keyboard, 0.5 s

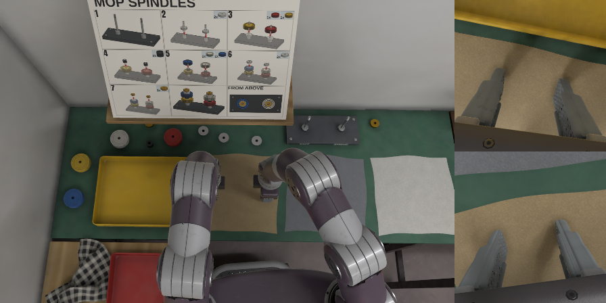R 116 1261 305, 0 100 0, -1 0 -100, 56. L -59 1263 302, 0 100 -1, 1 1 100, 56. Base. Camera 1287, 0 95 32, 100 1 0

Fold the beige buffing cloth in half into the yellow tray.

R> f5 s4 L> f6 w3
